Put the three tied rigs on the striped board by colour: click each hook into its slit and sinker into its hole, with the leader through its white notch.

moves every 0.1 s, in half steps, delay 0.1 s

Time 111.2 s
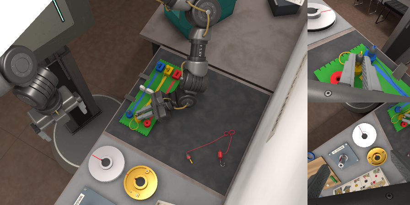C563 R432693333500600500576500565110e391608290 L474777375413547485483500599013e534694430

L500516500
L500514500
L500510502
L500510502500500498500
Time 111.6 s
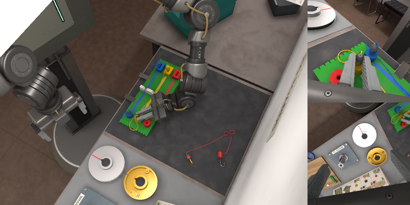C563 R432693333500600500576500565110e391608290 L473779375413546485483500599013e533695429

hold
hold
L500504500
L500502500501500498514
L500500500
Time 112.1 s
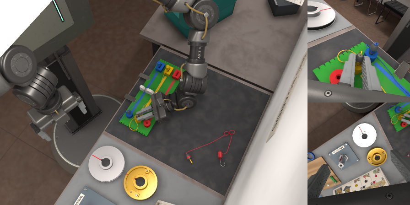C563 R432693333500600500576500565110e391608290 L473779375413546485483500599013e533695429

hold
hold
hold
hold
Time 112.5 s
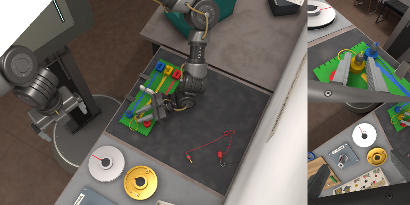C563 R432693333500600500576500565110e391608290 L474779375413547486484500599027e534695429

hold
L511490502
L525478502
L551456498500498500500
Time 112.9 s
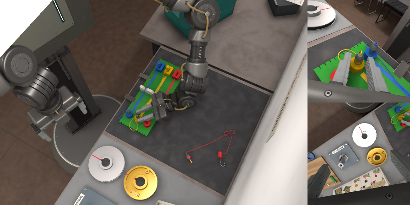C563 R432693333500600500576500565110e391608290 L475778375413547485483500599027e534694429

L571442487501494498500
L588440466508478490500
L597450450516460482503
L603468440520444479500
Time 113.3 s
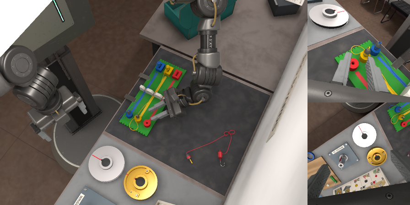C563 R432693333500600500576500565110e391608290 L490767370417552478473497596027e539686433

L608484437520436479507
L608498437516432482500
L610502434512432483504
L612506436511430485500
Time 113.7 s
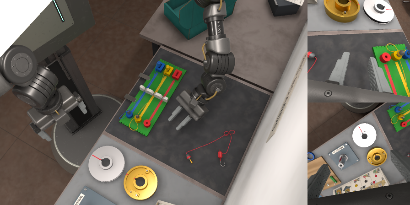C563 R432693333500600500576500565110e391608290 L511764358440566454434492575038e542681441

L614508435507428488503
L612514438502426489500
L611516438498430490500
L606524443496440493500
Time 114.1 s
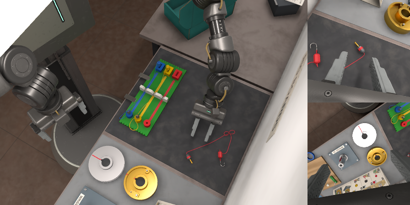C563 R432693333500600500576500565110e391608290 L534766345474572436406497534041e541684443

L594528448497454495500
L569526461497472497500
L543520473
L520512489
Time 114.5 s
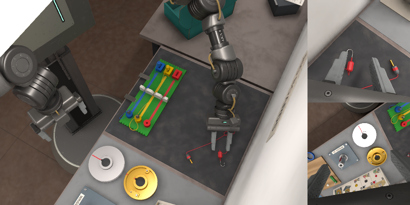C563 R432693333500600500576500565110e391608290 L551770335495571430400499507041e538690437

hold
hold
hold
hold
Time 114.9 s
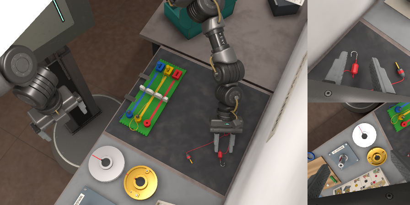C563 R432693333500600500576500565110e391608290 L553771334495571430400500507041e537690435

hold
L498508499
L498518499500500500492
L498532500
L500542500500498500488
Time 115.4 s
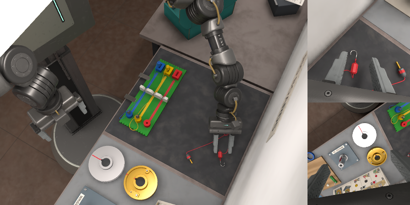C563 R432693333500600500576500565110e391608290 L553774334495571430400500507041e536692434

L500546500
L500544498
L502536500
L498532500
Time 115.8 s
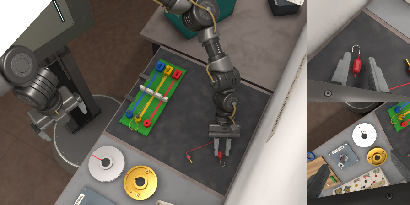C563 R432693333500600500576500565110e391608290 L553783334495571430400500506029e533697430

L500520502
L498512500
hold
hold
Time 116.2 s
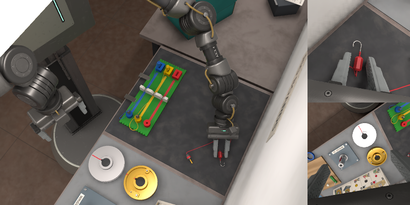C563 R432693333500600500576500565110e391608290 L553787334495571430400500506029e531699428

L500500500
L500500500500500500471
hold
hold
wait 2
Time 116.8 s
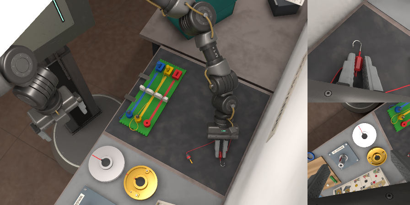C563 R432693333500600500576500565110e391608290 L553787334495571430400500506014e531700428

hold
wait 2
L499486502
L498468507
L496440515503500503500
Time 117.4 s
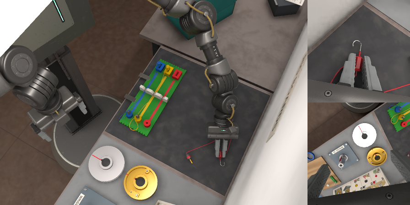C563 R432693333500600500576500565110e391608290 L553786334496571430400500506013e531699429

L490416525507498511500
L482406544519492528500
L472410562533486541500
L463432583545482551500
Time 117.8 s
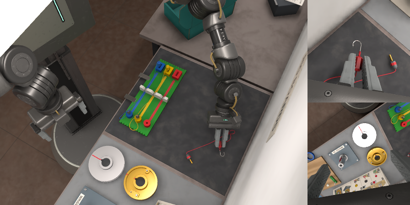C563 R432693333500600500576500565110e391608290 L550769341490576436401487501013e538689438

L456456599552480553500
L452480608555476550500e514454505
L450490615559474547500
L448496616562474543500
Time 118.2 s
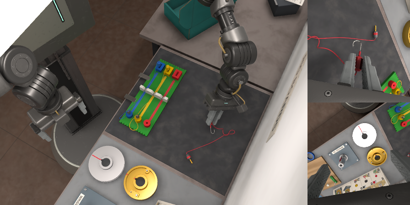C563 R432693333500600500576500565110e391608290 L543761358472586458410461481013e543678442

L448496616563474538500
L449496613565474531500e504476485
L448496616569474529500e506468476
L448494616572476524500e505466468
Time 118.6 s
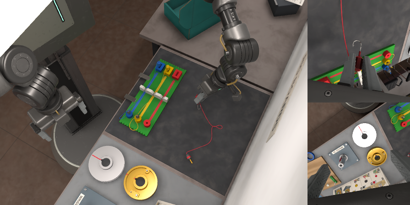C563 R432693333500600500576500565110e391608290 L532761384452588493430457442013e544673441

L450494615573476519500e502472465
L450498617571478514500e500476467
L450504615566482509500e498484474
L455520604548488505500e501498485
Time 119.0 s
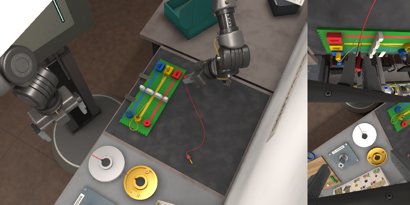C563 R432693333500600500576500565110e391608290 L522760408441577524446484418013e544667436

L463536583530494503500e498512500
L476546553513498501500
L488548528
L497544511
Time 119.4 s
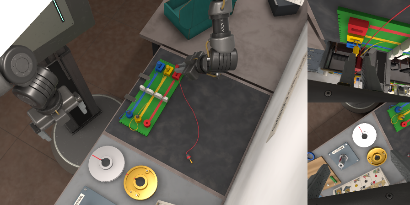C563 R432693333500600500576500565110e391608290 L515767423439571536449500414013e544669435

L497536505
L498524500
L500514500
hold
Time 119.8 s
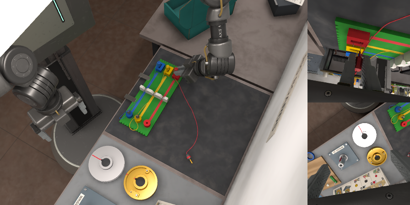C563 R432693333500600500576500565110e391608290 L515774423439571536449500414013e543674434

hold
hold
L500504498
L500508498
L498516500
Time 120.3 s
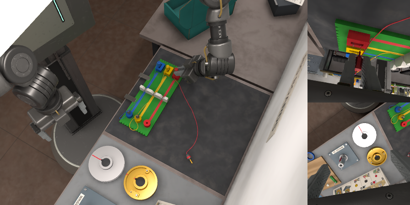C563 R432693333500600500576500565110e391608290 L515774424439571536449500414013e542675434

L498520500
L498518500
L498520499
hold
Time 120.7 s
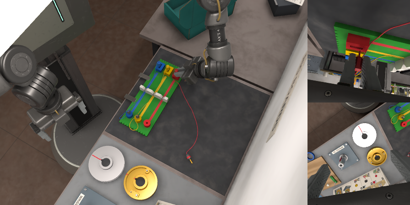C563 R432693333500600500576500565110e391608290 L515776424439570537449501414013e541677432

L498520500
hold
hold
L498510500
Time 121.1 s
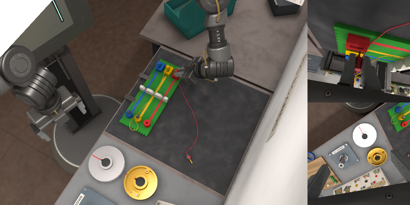C563 R431693333500600500576500565110e392608290 L515776424438570537449501414013e541677431

L498502500498500499514
hold
L498500499
hold
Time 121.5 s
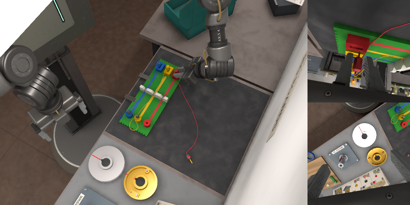C563 R432693333500600500576500565110e391608290 L515777423439570537449500414027e542677432

hold
hold
hold
hold
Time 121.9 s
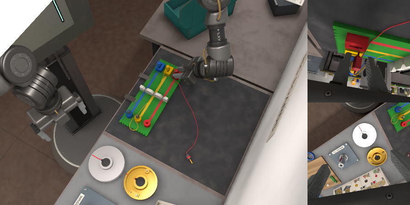C563 R432693333500600500576500565110e391608290 L515776423439570536449500414027e542677432

L509490496
L515474486
L524454461498500499500
L525444434491500496500
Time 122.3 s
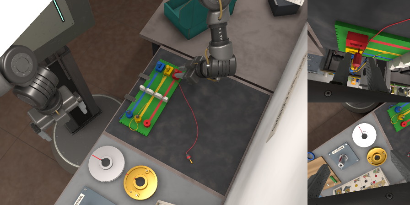C563 R432693333500600500576500565110e391608290 L517773421439571536449500414027e542675432

L519456407474504488500
L507478393457506477500
L504494388445510468500
L504500390440510463505
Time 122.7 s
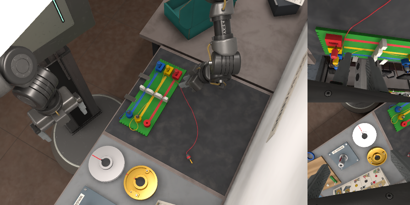C563 R432693333500600500576500565110e391608290 L520766402448583522446488417027e544667432

L505504392441512459500
L507504391442514456507
L506502389444514454500
L507502391447514451504
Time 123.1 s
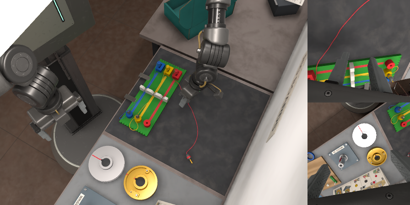C563 R432693333500600500576500565110e391608290 L521766380475596488432474431035e545665439

L505502392450514448500
L505502392452514446500
L507504393455512443500
L506508398459510442500e480556460
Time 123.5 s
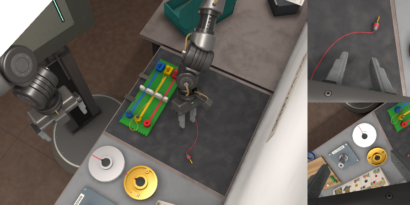C563 R432693333500600500576500565110e391608290 L522766358506590457417480447039e544670437

L505516400467508448500
L504520406475506457503
L501522428485504473500
L498518451
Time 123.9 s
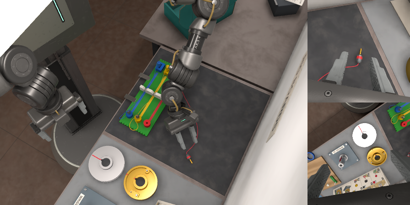C563 R432693333500600500576500565110e391608290 L523769338530573438411498455041e539681427

L499510478497500497500
L498504492
hold
hold
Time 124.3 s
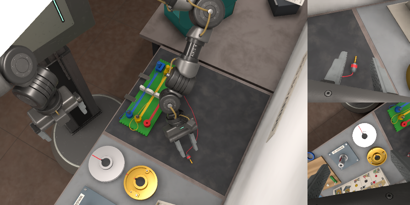C563 R432693333500600500576500565110e391608290 L523771334532571437411500455042e536685422

hold
hold
hold
hold
L500508502
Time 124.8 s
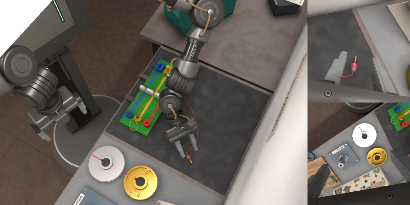C563 R432693333500600500576500565110e391608290 L523771334532571437411500455042e536685422

L500518502500500498490
L500532500
L500542498500500500487
L500548500
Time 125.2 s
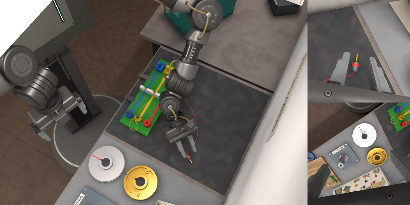C563 R432693333500600500576500565110e391608290 L523776334532571437411500455029e535687421

L500546502
L500536502
L498528500
L498520500
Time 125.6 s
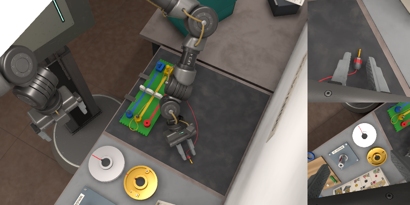C563 R432693333500600500576500565110e391608290 L523784334532571437411500455029e532693420

L500514500
hold
L500502500
hold
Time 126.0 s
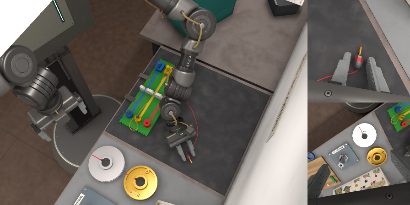C563 R432693333500600500576500565110e391608290 L523787334532571437411500455029e531695419

L500500500500500500471
hold
hold
hold
hold
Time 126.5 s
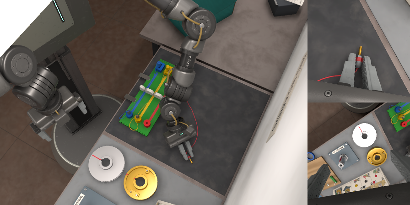C563 R432693333500600500576500565110e391608290 L523787334532571437411500455013e531695419

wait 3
L498484500
L496462501
L495430503498498511500e529452516
L493404504500494525500
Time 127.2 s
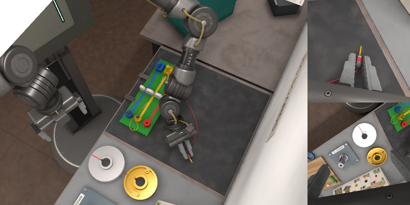C563 R432693333500600500576500565110e391608290 L522783334532571437411500455013e532693420

L486388503501486547500
L477386508506478566500
L468388512513472579500e529420520
L460390514518468584500e523422509
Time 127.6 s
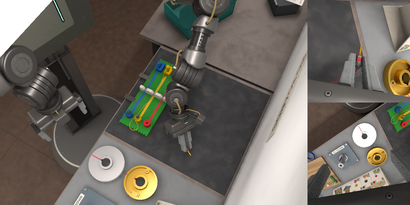C563 R432693333500600500576500565110e391608290 L519760335512580440422470445013e539679426

L454392515526466582500e516426498
L450392516532466581500e511434493
L447394517537466577500
L441396519545466574500
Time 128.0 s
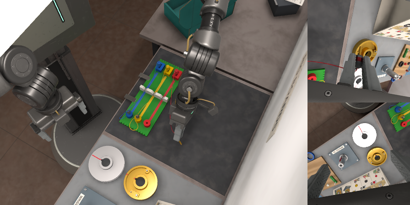C563 R432693333500600500576500565110e391608290 L511741338481586452456449426013e543665427

L428408524550466570500
L412424528555466567500
L395456532560470561500
L384490532558476554500
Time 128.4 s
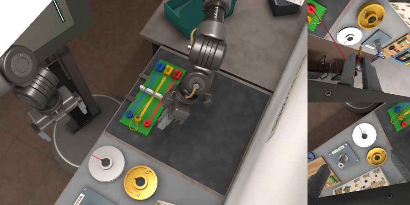C563 R432693333500600500576500565110e391608290 L495721343446580474504472404013e543658423

L389536519542484537500
L410572501523492519500
L440592484508496508500e473562465
L468598477
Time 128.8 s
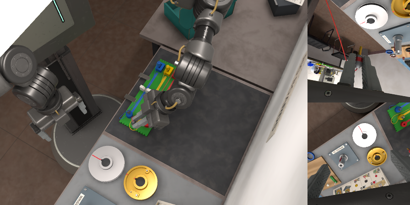C563 R432693333500600500576500565110e391608290 L476727346431571488516499401013e538669415

L487600482
L497596497
L496592519
L493584539
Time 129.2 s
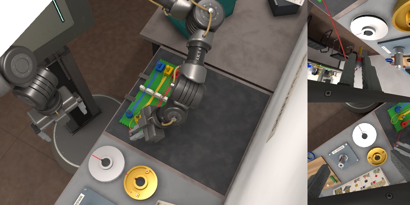C563 R432693333500600500576500565110e391608290 L472748343430570488517500401013e533680410

L499572562
L510556574
L531538577
L547528573
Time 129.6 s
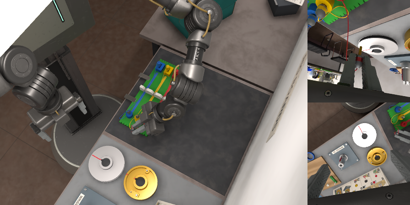C563 R432693333500600500576500565110e391608290 L472764356430571488517500401013e533688419

L551524564
L543526551e513492538
L528530532
L516534515
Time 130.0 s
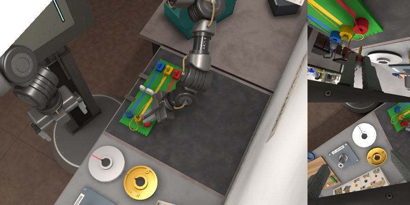C563 R432693333500600500576500565110e391608290 L482769368430571488517500401013e537688430

L503536505
L500534502
L500524500
L500514500
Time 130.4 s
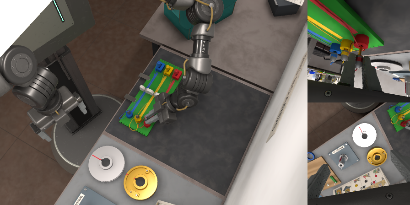C563 R432693333500600500576500565110e391608290 L483776369430570488517500401013e536691430

L500508500
hold
hold
hold
hold
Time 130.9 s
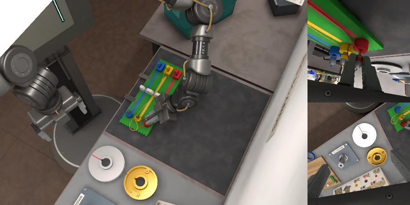C563 R432693333500600500576500565110e391608290 L483777370430570488517500401013e535692430

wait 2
L500504500
L500508500
L500514500
L500516500
L500516500
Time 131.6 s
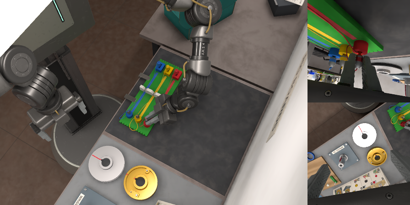C563 R432693333500600500576500565110e391608290 L483778369430570488517500401013e535692429

L500514500
hold
hold
hold
L500512500
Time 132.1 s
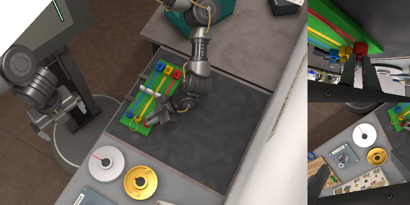C563 R432693334500600500576500565110e391608290 L483779370429570488517500401013e534693429

hold
L500506500
L500502500501500498514
hold
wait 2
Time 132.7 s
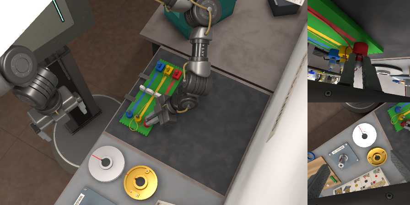C563 R432693333500600500576500565110e391608290 L483779370430570488517501401014e534693429

L498498500
hold
hold
hold
